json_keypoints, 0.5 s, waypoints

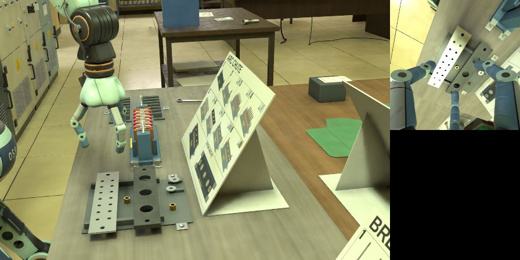R 371 -305 147, 1 1 -100, 100 0 1, 84, tips 0 -50 147, 43 25 147, -43 25 146. Base. Camera 448 -1238 530, 12 92 -37, 99 -14 -3
{"arm": {"points": [370.8, -305.4, 267.2, 319.6, -304.7, 146.9, 423.3, -304.8, 147.5], "thumb": [0.0, -50.0, 146.6], "index": [43.2, 25.0, 146.5], "middle": [-43.0, 25.1, 146.4]}, "base": [0.0, 0.0, 0.000]}

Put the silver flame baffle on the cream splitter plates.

{"arm": {"points": [363.0, -341.8, 193.5, 311.2, -342.1, 73.3, 415.5, -342.3, 73.6], "thumb": [0.0, -50.2, 146.6], "index": [43.4, 25.2, 146.5], "middle": [-43.2, 25.4, 146.4]}, "base": [-0.1, 0.0, 0.000]}
